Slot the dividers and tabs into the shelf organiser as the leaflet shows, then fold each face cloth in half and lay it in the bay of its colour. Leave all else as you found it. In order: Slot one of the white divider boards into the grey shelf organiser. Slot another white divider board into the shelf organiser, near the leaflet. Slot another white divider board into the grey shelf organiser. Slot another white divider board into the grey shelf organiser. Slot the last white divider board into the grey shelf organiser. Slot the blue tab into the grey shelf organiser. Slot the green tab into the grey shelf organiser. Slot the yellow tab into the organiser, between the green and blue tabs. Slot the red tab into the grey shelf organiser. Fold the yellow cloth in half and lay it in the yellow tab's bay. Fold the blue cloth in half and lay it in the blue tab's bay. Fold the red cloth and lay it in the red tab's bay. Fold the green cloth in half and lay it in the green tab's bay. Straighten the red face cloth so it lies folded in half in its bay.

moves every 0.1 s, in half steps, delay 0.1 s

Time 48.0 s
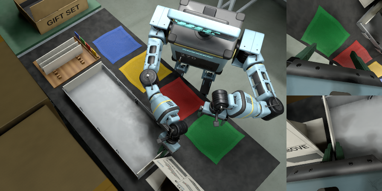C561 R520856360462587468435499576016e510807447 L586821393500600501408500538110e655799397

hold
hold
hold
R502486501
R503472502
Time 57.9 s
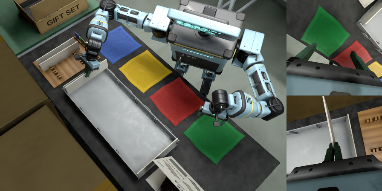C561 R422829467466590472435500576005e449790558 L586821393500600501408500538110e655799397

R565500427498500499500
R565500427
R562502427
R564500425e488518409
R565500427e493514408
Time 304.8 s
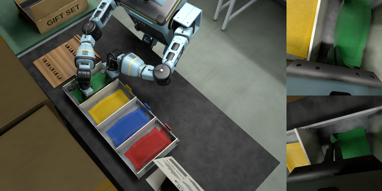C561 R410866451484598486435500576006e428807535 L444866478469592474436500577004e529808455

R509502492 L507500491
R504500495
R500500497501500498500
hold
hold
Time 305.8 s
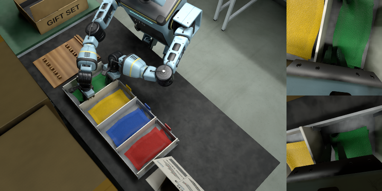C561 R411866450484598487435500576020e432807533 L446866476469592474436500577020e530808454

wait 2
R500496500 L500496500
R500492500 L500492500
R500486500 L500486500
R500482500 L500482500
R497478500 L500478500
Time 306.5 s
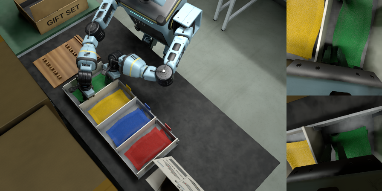C561 R411864450484598487435500576020e431805533 L446864476469591474436500577020e530807454

R497476500 L500478500
R499474502 L499476502
R498476503 L498476503
R498476503 L498476503e496480499
R498476503 L498476503
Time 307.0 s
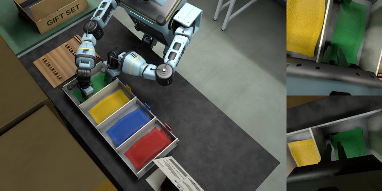C561 R411857450484598487435500576020e428803534 L445857476469592474436500577020e529803453

R498476503 L498478503
R498480503 L499482504
R499486502 L499486502
R499490502 L499490502
R500494500
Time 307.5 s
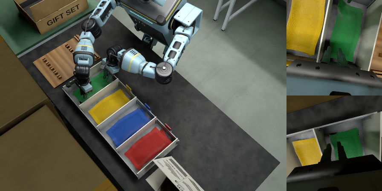C561 R410852451484598487435500576020e426801535 L445852477469592474436500577020e529800453

L500498500
hold
hold
hold
R500492503499500502503 L500492503500500500503
R499482504499500502508 L501482506500500500508
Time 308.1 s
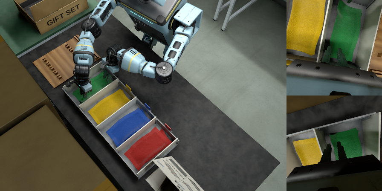C561 R410851451484598487435500576020e425801535 L445852477469592474436500577021e529800454

R498472506e484482508 L499472507
R501464508501500498508 L500466510500500500508
R503458515 L503458515
R503454522500500500512 L507454523500500500511
R507458533 L510458533
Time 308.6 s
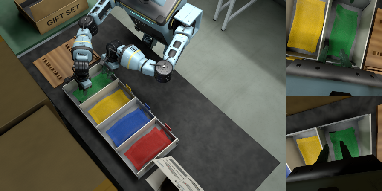C561 R411842454484598487435500576042e420796538 L445842480469591474436500577043e527795454

R512464543500500500511 L512466543500500500511e484476508
R514468547 L514472547e484476508
R514470547500500500507 L517474546498500499508
R513474541 L516476541
R511480534500500500504 L513480536500500500503
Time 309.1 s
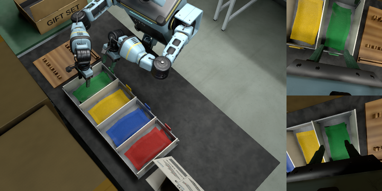C561 R414833466484598486435500576066e408795547 L449833492469591473436500577067e523790456

R507486526e482492519 L507486526
R506490518 L505490517
L504494508
R500502503
R500500500
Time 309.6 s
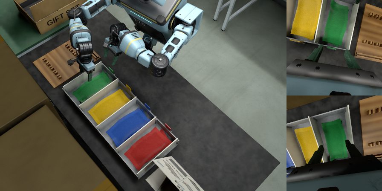C561 R416830471484598486435500576070e406794550 L451830497469591474436500577070e521788457

hold
hold
B494501500
B483503500
B471506500
B461508500
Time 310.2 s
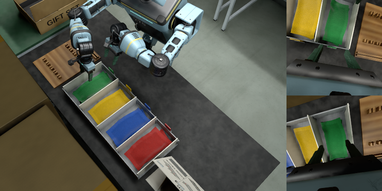C561 R419831473484598487435500576070e411794554 L453831499469591474436500577070e527788461

B452510500
B444511500
B439512500
B437512500
B437513500
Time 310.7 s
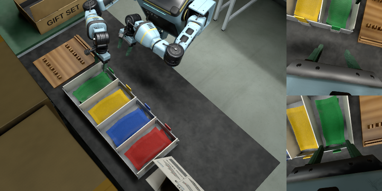C561 R442830493484598487435500576070e434794574 L477830519469591474436500577070e550788481

B439513500
B443511500
B449510500
B457508500
B466507500
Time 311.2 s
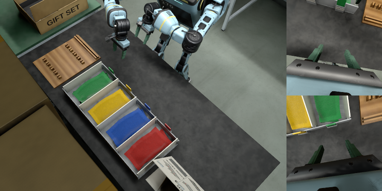C561 R467830514484598486435500576070e458794594 L502830540469591474436500577070e574788501

B477505500
B490502500
hold
hold
hold
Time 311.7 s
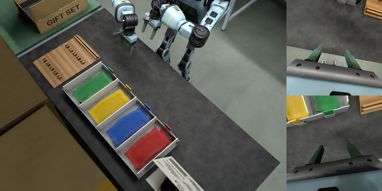C561 R473830519484598487435500576070e462794597 L508830545469591474436500577070e578788505

hold
hold
hold
hold
hold
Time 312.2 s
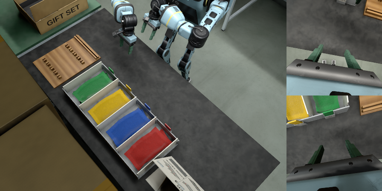C561 R473830519484598487435500576070e462794598 L508830545469591474436500577070e578788505

hold
R503502500500500500496 L508500493
R503504500501500498490 L518500484
R504508498501500496500 L528500474
R507508498502500494490 L534498466
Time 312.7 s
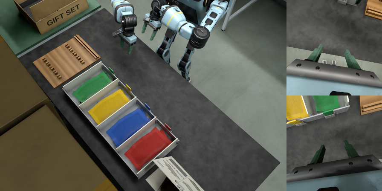C561 R473831519485598487435500576060e463795597 L510830542469591474436500577070e583789502

R508510499502500494500 L543498458
R510512497502500494490 L553498452
R510514497503500492500 L556498448
R510514497503500492490 L556498448e579498478
R510514497503500492500 L556498448e580496482
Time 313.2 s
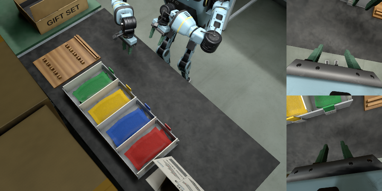C561 R476834518491599489435502576034e464797596 L523830530468591474436500577070e602790495

R510514497502500491490 L555498446e582500486
R511514496502500491500 L554500448e581504490
R510512497502500494490 L555498449
R510514497502500494500 L556498448
R510512497503500492500 L555498449
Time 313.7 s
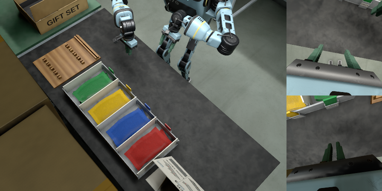C561 R478838517498600491436505576009e465800595 L539829516468591474436500577070e625791493

R508512499503500492497 L547500456
R507510498502500494491 L540498463
R504508498 L529498472
R503504500501500498500 L520500480
L510500490
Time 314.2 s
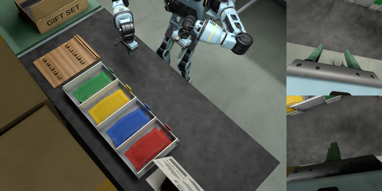C561 R480840516503600493436507576000e467801594 L550829506468591474436500577070e639792495

hold
R500500500
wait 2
B501501500
B503504500
B505508500
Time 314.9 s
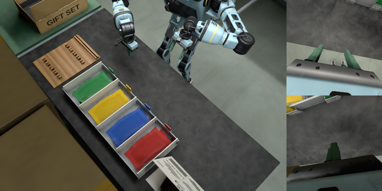C561 R480840516503600494436507576000e467801593 L551829505469591474436500577070e640792494

B508511500
B510513500
B511516500
B513518500
B515521501
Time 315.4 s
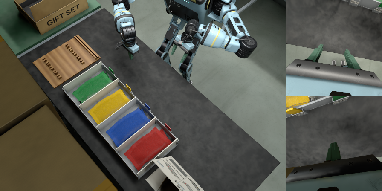C561 R483841508503600494436507576000e469801584 L553829496469591474436500577070e642792485

B517524501
B518526500
B520528500
B522530501
B523532501
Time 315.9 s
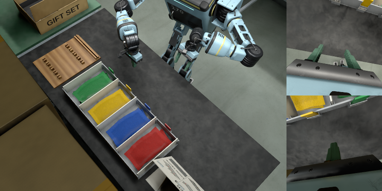C561 R488840491503600494436507576000e474801566 L558829480469591474436500577070e647792468

B524534500
B525536500
B526537501
B526537501
B527538500
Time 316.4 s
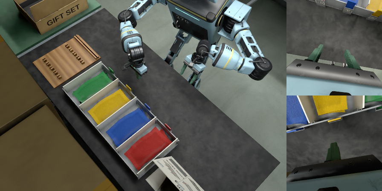C561 R495840468503600494436507576000e481801543 L565829457469591474435500576070e654792445

B528539500
B528540501
B528540501
B528539500
L500500500 B528539500
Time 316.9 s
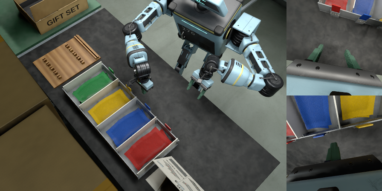C561 R502840443503600494435507576000e489801518 L572829432469591474435500576070e662792420

B527538501
B526538501
B526537501
B525536500
B525534500
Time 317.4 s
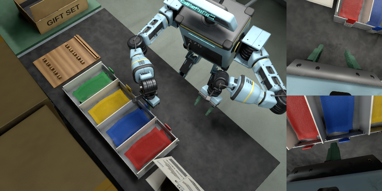C561 R510840418503600494435507576000e496801493 L580829407469591474435500576070e670792396

B523532500
B522531501
B520529501
B519527500
B517524500
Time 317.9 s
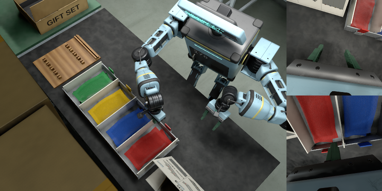C561 R516841398503600494435507576000e502801474 L586829387469591474435500576070e675792376

B516522500
B514519501
B512517500
B510514500
B508511500
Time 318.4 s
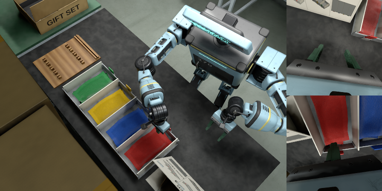C561 R519841385503600494435507576000e505801462 L590829374469591474435500576070e679792364

B505508500
B503505500
hold
hold
hold
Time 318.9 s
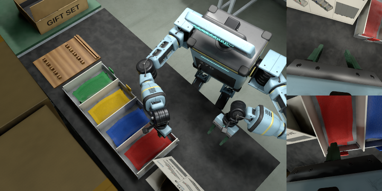C561 R521841382503600494435507576000e506801459 L591829371469591474435500576070e680792362

R500506500
R500514500
R502524501
R502530501
R502538501
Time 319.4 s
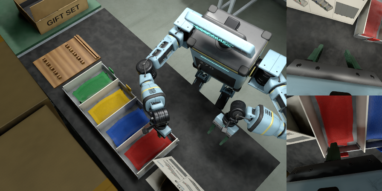C561 R521844382503600494435507576000e506804460 L591829371469591474435500576070e680792362

R502546501
R502552504
R503552502
R503552502
R502548501
